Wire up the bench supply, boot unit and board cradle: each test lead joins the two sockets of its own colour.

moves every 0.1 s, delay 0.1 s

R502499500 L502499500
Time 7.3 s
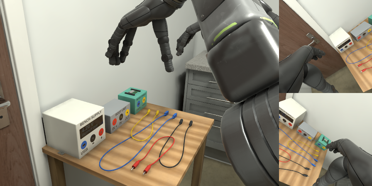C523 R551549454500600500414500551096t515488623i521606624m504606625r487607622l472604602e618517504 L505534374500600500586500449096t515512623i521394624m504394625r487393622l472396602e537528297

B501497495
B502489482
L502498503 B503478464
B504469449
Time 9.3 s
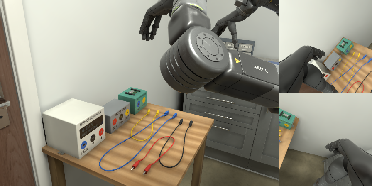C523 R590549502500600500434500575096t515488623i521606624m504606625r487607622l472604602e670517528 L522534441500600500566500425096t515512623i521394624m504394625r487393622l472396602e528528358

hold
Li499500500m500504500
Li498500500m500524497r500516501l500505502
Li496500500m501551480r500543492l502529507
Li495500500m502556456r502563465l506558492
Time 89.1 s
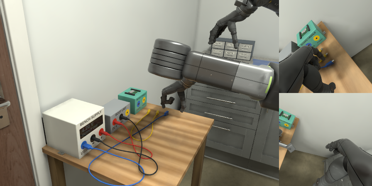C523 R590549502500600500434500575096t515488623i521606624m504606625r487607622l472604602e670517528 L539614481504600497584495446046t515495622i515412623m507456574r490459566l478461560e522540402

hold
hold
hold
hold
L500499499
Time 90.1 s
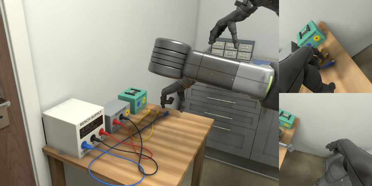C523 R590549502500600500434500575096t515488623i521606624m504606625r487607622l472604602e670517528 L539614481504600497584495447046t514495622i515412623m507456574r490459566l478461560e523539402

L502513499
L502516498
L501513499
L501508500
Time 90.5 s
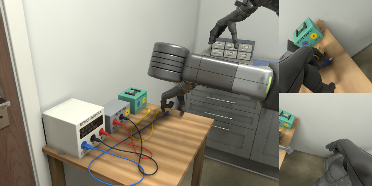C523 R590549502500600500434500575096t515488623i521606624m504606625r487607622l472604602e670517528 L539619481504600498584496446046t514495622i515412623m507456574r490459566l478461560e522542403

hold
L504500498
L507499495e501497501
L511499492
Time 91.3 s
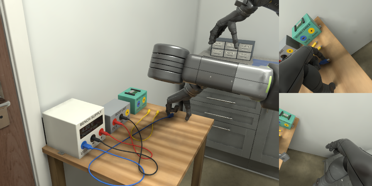C523 R590549502500600500434500575096t515488623i521606624m504606625r487607622l472604602e670517528 L545621476504600498584496446046t514495622i515412623m507456574r490459566l478461560e522543403

L515499485
L514499484e500498498
L512498484t500498498i500502496
L507495490t501494492i501508487
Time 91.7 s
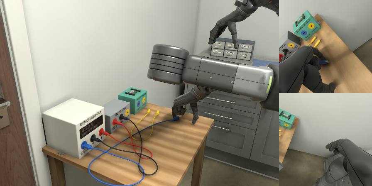C523 R590549502500600500434500576096t515488623i521606624m504606625r487607622l472604602e670517528 L551621470504600498584496446046t514495622i515412623m507456574r490459566l478461560e522543401

L501490497t501488485i501511485
L497485502t501488487i501510489
L494484504t501489492i501510496
L489487507501498500500t501491497i501509499
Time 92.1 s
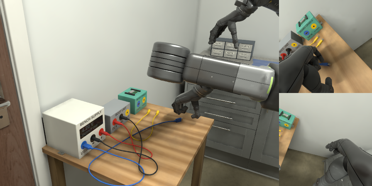C523 R590549502500600500434500575096t515488623i521606624m504606625r487607622l472604602e670517528 L551617469504600498584496446027t516483608i516424608m507456574r490459566l478461560e522541400

L483493511502496500500t502489499i501506499
L480497512503494500500i501506500e500499499
L478499513503492499500t500499500i500503499
L478499513504491499500t500495497i502513495m500500498r500500498l500499498
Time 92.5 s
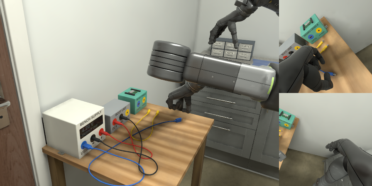C523 R590549502500600500434500575096t515488623i521606624m504606625r487607622l472604602e670517528 L544614473504600501587497451012t518471606i517433608m507456574r490459566l478461560e522540398

L478501513505490500500t499502500i500502500m499500500r500500501l501500500
L479503512505490500500t501499500
L479504513504491500500t501494498i501504499m500500499r499500500l501500500
L479505513504491500500t501499501i500498501m500500501r500500501l500500501e501506508
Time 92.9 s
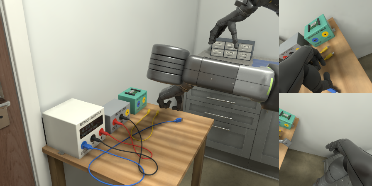C523 R590549502500600500434500575096t515488623i521606624m504606625r487607622l472604602e670517528 L534615479505600508593499464010t517471606i518437607m506456574r490459566l479461559e521542399

L479506513504492500500e501504507
L481506511503493500500i499495502m500500501r500500501
L485505509502495500500
L492503506l500500499
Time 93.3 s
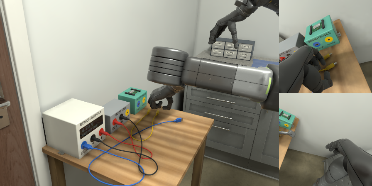C523 R590549502500600500434500575096t515488623i521606624m504606625r487607622l472604602e670517528 L526618485504599513597499474009t518470607i518436608m506456575r490459566l479461560e522544401

L497500502501499501500
hold
hold
hold
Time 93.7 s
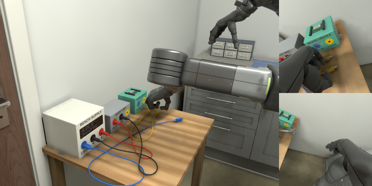C523 R590549502500600500434500575096t515488623i521606624m504606625r487607622l472604602e670517528 L524619486503599514597500476009t518470607i518436608m506456574r490459566l479461559e522545402

hold
L502506500
L502512499
L501514499
L500511500500500500500t500497500i500503500
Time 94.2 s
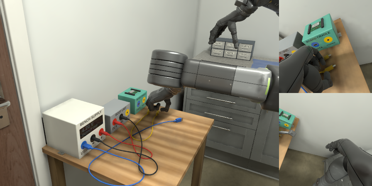C523 R590549502500600500434500575096t515488623i521606624m504606625r487607622l472604602e670517528 L524622486503599514597500476009t518470607i518436608m506456574r490459566l479461559e522547403

L501508500t499495500i500505500
L501504500
Li501505500
Li500505500
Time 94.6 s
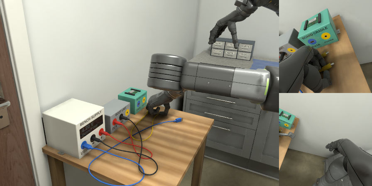C523 R590549502500600500434500575096t515488623i521606624m504606625r487607622l472604602e670517528 L524626486504599514597500476005t518467607i518439608m506456574r490459566l479461559e522549404

Lt500499500i500505500
Lt501499498i501503498r500500499
L501500499t502490493i502510493m500500497r500500497l500499498
Lt503483489i504516488l501500497
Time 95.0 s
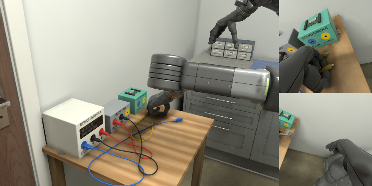C523 R590549502500600500434500575096t515488623i521606624m504606625r487607622l472604602e670517528 L524626486503599514597500476002t517466607i518442608m506457574r490459566l479461559e522549404

Lt503482488i504517488m500500497r500500497l501499497
Lt502481489i504518489m500500497r500500497l501499498
L501494500m500500497r500500497l501500498
L501486500m500500497r500500497l500500498e500490498
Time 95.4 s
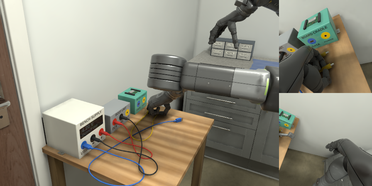C523 R590549502500600500434500575096t515488623i521606624m504606625r487607622l472604602e670517528 L524626486503599514597500476000t518464604i519444606m506456571r490459563l479460556e522550404

L501477499500494500500i504518488m500500497r500500497l500500498e501486501
L500469497500485500500e503485506
L499468493500475501500m500500497r500499497l500499498e505486512
L496473487500468503500e506489515
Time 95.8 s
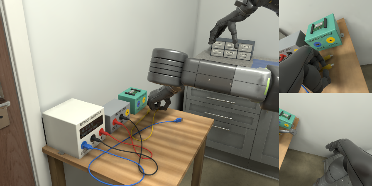C523 R590549502500600500434500575096t515488623i521606624m504606625r487607622l472604602e670517528 L524618485502599514599500485000t518464605i519444607m506456567r490460559l479460554e522545404

L495482482499465504500m500500497r500499498l500499498e506495517
L493489480498464504500e506499518
L493494478498463504500m500499498r500499499l500499499e505503516
L492497478498463504500e506499516
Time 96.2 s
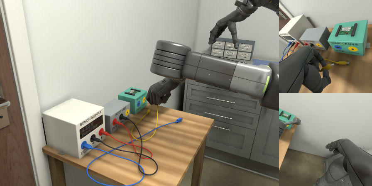C523 R590549502500600500434500575096t515488623i521606624m504606625r487607622l472604602e670517528 L521610479492599512595504532000t518464605i519444607m507456564r490459557l478459552e524542410

L492498478497463503500e509490518
L492499478496464503500r499499499e511482517
L490500478496464503500e509489514
L486503476496464502500e506496511
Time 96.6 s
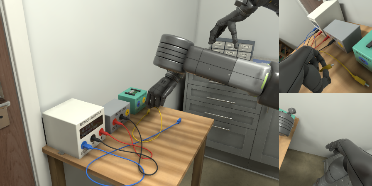C523 R590549502500600500434500575096t515488623i521606624m504606625r487607622l472604602e670517528 L517609469483599501565510575000t518464605i519444607m506455563r490458556l478458551e528538417

L484508481497469501500e504503510
L484513491498479501500e504509512
L488512499499488501500
hold
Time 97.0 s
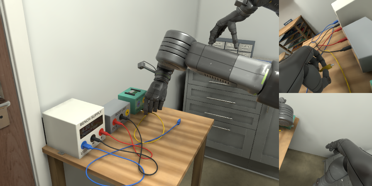C523 R590549502500600500434500575096t515488623i521606624m504606625r487607622l472604602e670517528 L511613462483598489527515595000t518464605i519444607m506455563r490457556l478458551e530539421

hold
hold
hold
L492501501500506499500
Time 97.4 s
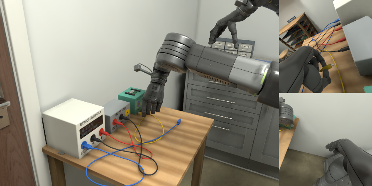C523 R590549502500600500434500575096t515488623i521606624m504606625r487607622l472604602e670517528 L510614462483598488523516596000t518464605i519444607m506455563r490457556l478458551e530540422

L485504503499511499500
L482505503499513499500
L483503504499513499500
L484501505500511499500
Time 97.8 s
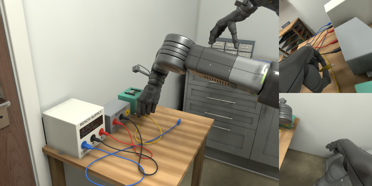C523 R590549502500600500434500575096t515488623i521606624m504606625r487607622l472604602e670517528 L505616463483598489533516593000t518464605i519444607m506455563r490457556l478458551e530541422

L487499505500507500500
L493499503
hold
L501499500
